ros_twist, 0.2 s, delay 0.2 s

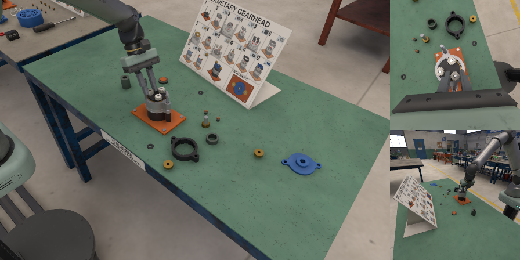R 508 -210 935, -9 -43 -90, -98 19 0, 23. Base. Camera 13 -798 1509, 55 44 -71, 64 -77 3

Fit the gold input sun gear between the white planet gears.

twist: {linear: {x: 0.000, y: 0.000, z: 0.017}, angular: {x: 0.00, y: 0.00, z: 0.00}}
gripper: {position: 0.033}
cmd_vel: {linear: {x: 0.000, y: 0.000}, angular: {z: 0.00}}
